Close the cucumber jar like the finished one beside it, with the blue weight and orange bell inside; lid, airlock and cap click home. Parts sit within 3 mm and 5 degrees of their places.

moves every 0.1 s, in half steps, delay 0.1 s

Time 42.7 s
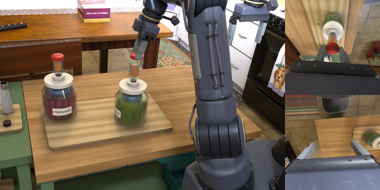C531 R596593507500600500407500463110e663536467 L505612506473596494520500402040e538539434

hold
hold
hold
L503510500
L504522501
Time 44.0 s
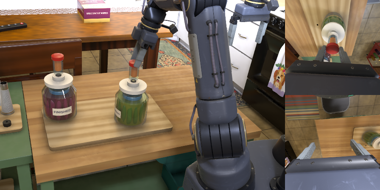C531 R596593507500600500407500463110e663536468 L505619506473596494520500402040e538540436

L501496498
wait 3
L501496498500500500512
hold
hold
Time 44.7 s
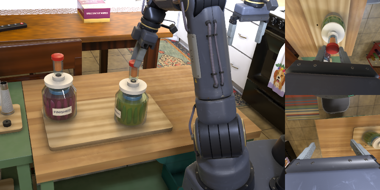C531 R596593507500600500407500463110e663536467 L505619506473596494520500402040e538540436

hold
hold
hold
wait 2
L502484497500500500540
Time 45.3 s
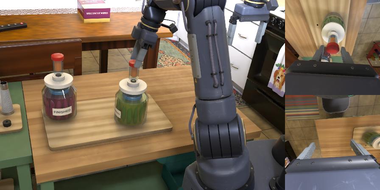C531 R596593507500600500407500463110e663536467 L505618506473596494520500402052e538540436

L502468494500500500540
L510448480502500501540
L520440460500500500540
L531444439500500500540
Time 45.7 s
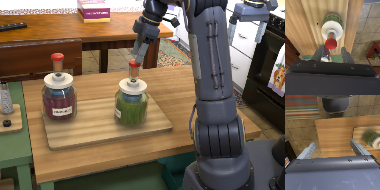C531 R596593507500600500407500463110e663536467 L506611504473596495520500402062e538539433

L538458426500500500531
L540472420
L542480421
L533490437
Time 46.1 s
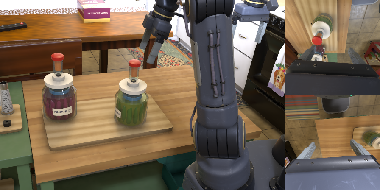C531 R596593507500600500407500463110e663536467 L514603489473596495520501402100e537536417

L523496457
L511498478
hold
hold
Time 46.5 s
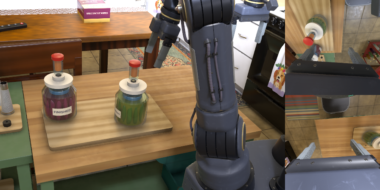C531 R596593507500600500407500463110e663536468 L518602481473596495520500402100e534536407

hold
hold
hold
hold
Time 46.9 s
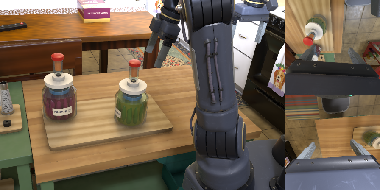C531 R596593507500600500407500463110e663536468 L518602481473596494520500402100e534536407

hold
hold
hold
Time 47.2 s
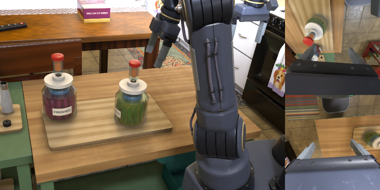C531 R596593507500600500407500463110e663536468 L518602481473596494520500402100e534536407

hold
hold
hold
hold
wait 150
done
